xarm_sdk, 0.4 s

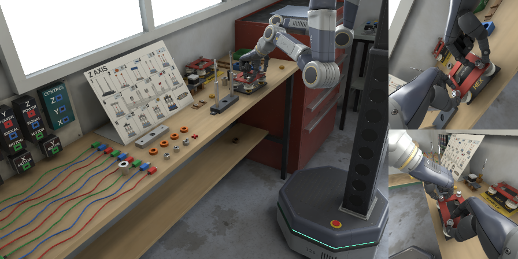R 393 49 81, -38 37 -85, 69 73 0, 11, tips 14 29 124, 16 64 125, 6 45 64, -9 42 57, -22 41 51. L 397 151 81, 7 23 -97, -96 28 0, 11, tips 15 -28 125, 15 -65 126, 7 -43 68, -10 -41 61, -21 -40 56. Base. Camera -336 1414 698, 56 -65 -51, -79 -61 -8
right.set_servo_cartesian([392.9, 48.5, 81.1, 179.8, -32.1, 136.7])
right.set_gripper_position(93)
right.move_thumb(14.4, 28.8, 124.2)
right.move_index(15.9, 63.7, 124.9)
right.move_middle(6.1, 44.8, 64.1)
right.move_ring(-9.3, 41.8, 56.7)
right.move_little(-21.9, 41.0, 51.2)
left.set_servo_cartesian([397.4, 151.2, 81.1, -179.9, 13.7, -106.2])
left.set_gripper_position(96)
left.move_thumb(15.2, -28.3, 124.8)
left.move_index(15.1, -65.3, 125.6)
left.move_middle(6.8, -43.1, 68.4)
left.move_ring(-9.6, -40.5, 61.3)
left.move_little(-21.5, -39.8, 55.7)
base.move(0.0, 0.0, 0.0)

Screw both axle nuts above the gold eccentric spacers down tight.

right.set_servo_cartesian([391.0, 48.7, 81.3, 180.0, -32.1, 137.1])
right.set_gripper_position(90)
right.move_thumb(14.5, 28.9, 124.2)
right.move_index(15.4, 64.1, 124.9)
right.move_middle(6.1, 43.9, 71.8)
right.move_ring(-10.1, 41.0, 63.6)
right.move_little(-21.9, 40.1, 55.7)
left.set_servo_cartesian([396.4, 151.7, 81.0, -180.0, 13.8, -105.5])
left.set_gripper_position(95)
left.move_thumb(15.3, -28.6, 124.7)
left.move_index(15.0, -65.1, 125.6)
left.move_middle(5.8, -43.2, 73.1)
left.move_ring(-9.6, -40.5, 64.1)
left.move_little(-21.5, -39.7, 57.6)
base.move(0.1, 0.0, 0.0)
